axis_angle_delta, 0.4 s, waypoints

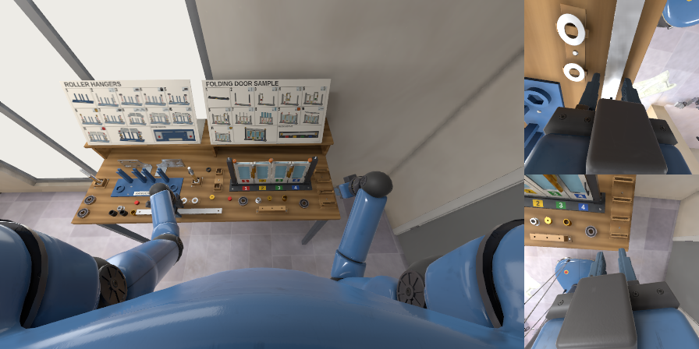R 440 -316 292, 39 0 -92, 25 -96 10, 26. L 457 430 25, 0 0 -100, -100 -2 0, 42. Base. Head 0 58. Camera 99 0 956, 53 0 -85, 0 -100 0

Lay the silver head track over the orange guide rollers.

right position: 0.1 0.0 0.0; rotation: -0.18 0.05 0.98 0.4
left position: 0.0 0.0 -0.9; rotation: -0.07 -1.00 -0.03 0.9
base: 0.0 0.0 0.0
head: -0.4 0.1
